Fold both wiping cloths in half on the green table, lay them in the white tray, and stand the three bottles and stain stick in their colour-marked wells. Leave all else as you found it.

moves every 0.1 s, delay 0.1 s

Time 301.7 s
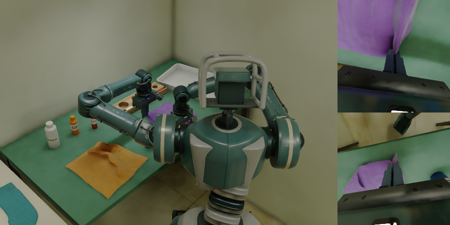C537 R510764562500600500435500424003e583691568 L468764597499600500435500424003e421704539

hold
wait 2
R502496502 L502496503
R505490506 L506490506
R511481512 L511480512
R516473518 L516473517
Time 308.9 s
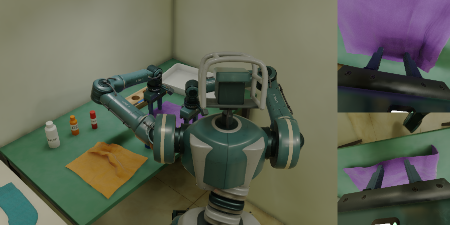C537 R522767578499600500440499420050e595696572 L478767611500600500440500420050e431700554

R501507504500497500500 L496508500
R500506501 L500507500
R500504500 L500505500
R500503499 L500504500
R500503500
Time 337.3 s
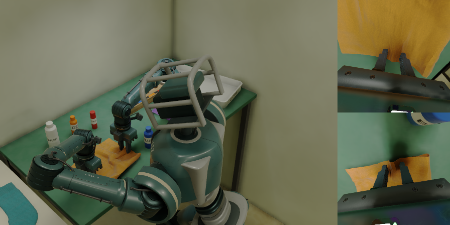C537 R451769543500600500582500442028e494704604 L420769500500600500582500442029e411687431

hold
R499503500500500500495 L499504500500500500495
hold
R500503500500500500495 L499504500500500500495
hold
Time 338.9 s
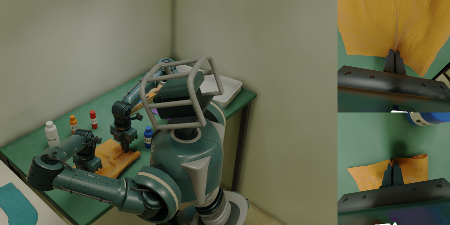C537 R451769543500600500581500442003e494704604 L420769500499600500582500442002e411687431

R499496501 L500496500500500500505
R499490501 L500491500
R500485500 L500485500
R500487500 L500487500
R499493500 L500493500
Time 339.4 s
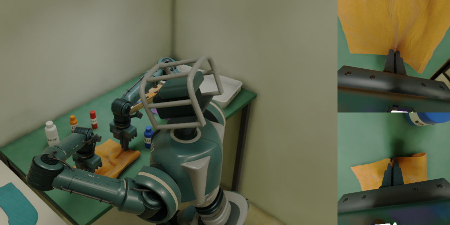C537 R451765543500600500581500442003e494702604 L420765500499600500582500442002e412685430

hold
R500500500
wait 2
R500497500 L500497500
R501492499 L500492500
R502483499 L501482499
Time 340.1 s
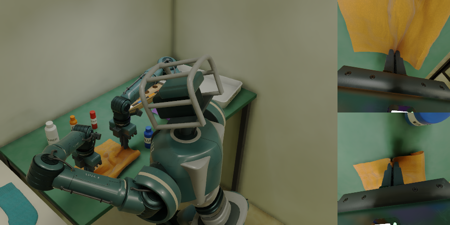C537 R450763544500600500581500442003e495701604 L420763500500600500581500442002e412684430

R503473498 L502473498
R503465497 L504465498500499499500
R504462496500499500500e504479495 L504462498e511484493
R504463497 L504462498
R504465497 L504465498
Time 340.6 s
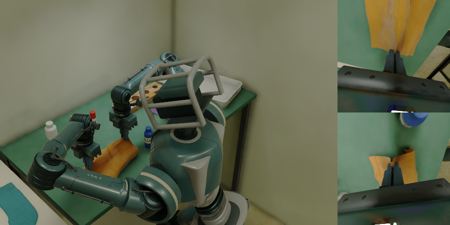C537 R452747542500600500582500442003e497693603 L422747500500600500582500443002e417677426

R502472498 L503473499
R501481498 L501482499
R499494501 L499494501
R496505503 L495504503
R490516507 L490515507
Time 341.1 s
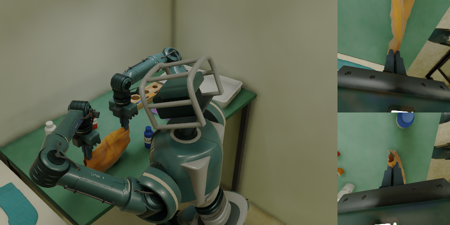C537 R453737542500600500582500443003e497690602 L422737499500600500582500443002e418675425

R485523510 L485523511
R481526514 L481527514
R478526517e495513502 L478526516
R476526517e494510500 L476525517
R476525517501500500500e493511500 L476525517
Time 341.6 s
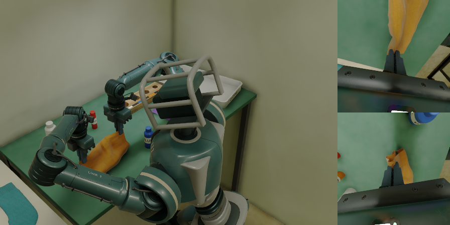C537 R444749548500600500582499443003e495697603 L413749506501600499582499443002e413682433

R477524516 L477524516
R479523515 L479523515
R480522514500500501500 L480522514e496511517
R480521514 L481521514
R484518512 L484518512
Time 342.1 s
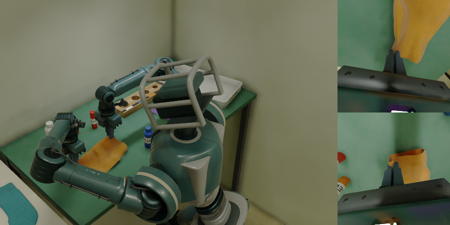C537 R432761556500600500582500443003e491703602 L402761513501600499582499443002e410689442

R489514509500500500540 L488513509501500501540
R494507505501500500540 L493507504501500501540
R497503501500500500540 L498503501500500500540
R499500500500500500533
hold
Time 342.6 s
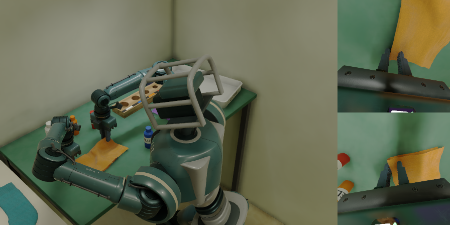C537 R428766559500600500582500443026e489706602 L398766516500600500582500443029e410692445

hold
hold
hold
hold
R499499500 L499498501
R498497501 L497496502
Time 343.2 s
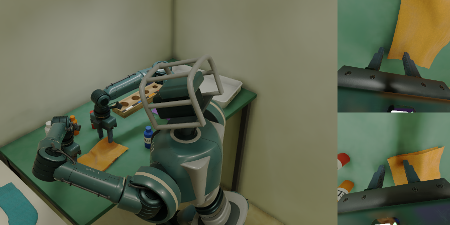C537 R428766559500600500582500443046e489706602 L398766517500600500582500443046e410692445

R497495502500500500503 L497495503
R497495502 L497495502
R497496502 L498497502
hold
hold
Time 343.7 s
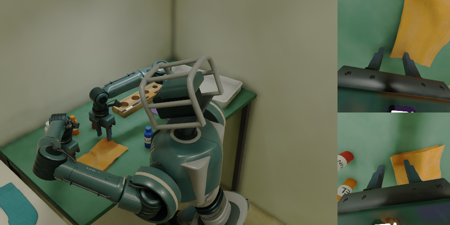C537 R426764560500600500582500443049e489705601 L396764518500600500582500443046e410692446

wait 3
R501502500 L500501499
R502505502 L500505499
R503509503 L501509499
R502512502 L501512499
R501512500 L501512499
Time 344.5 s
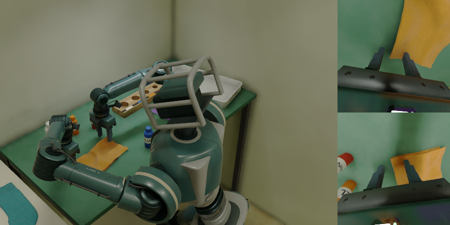C537 R427767561500600500582500443049e489707602 L397766517500600500582500443046e409693446

R500509500 L500509499
R500505500 L500505500
R500505500 L500505500
hold
hold
R501504500500500500495 L501504499500500500495
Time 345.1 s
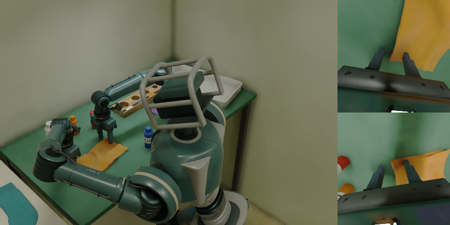C537 R427769561500600500582500443049e489708602 L397769517500600500582499443046e409694446

R502504499 L502504499
R503504498 L502504499500500500495
R502504499501500501495 L502504499500500500495
R503504498 L502504498501500500495
R502504499500500500495 L502504498501500501495
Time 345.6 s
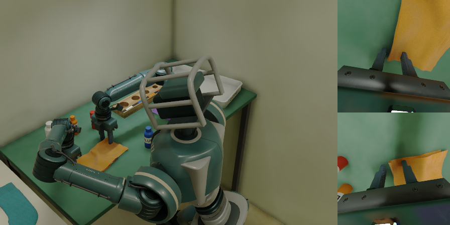C537 R428769560500600501582501443038e490707603 L398769516501600500582499443034e409694445

R503504498 L502504498500500501495
R502504499500500500495 L502505498500500500495
R503504498 L502505498500500500495
R502504499500500500495 L502504498500500500495
R503504498500500500500 L503504498500500500495
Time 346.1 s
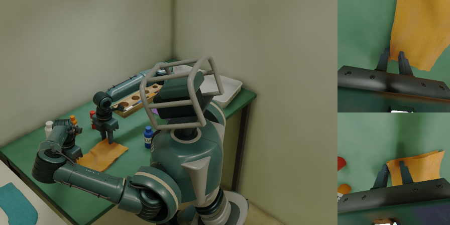C537 R430769559500600500582500443024e490708603 L399769515500600500582500443021e409693444

R502504499500500500495 L503505498500500500495
R503504498 L503505498
R503504498500500500495 L504505497499500499495
R504504498 L504505496
R505505498500500499495 L505505496499500499496
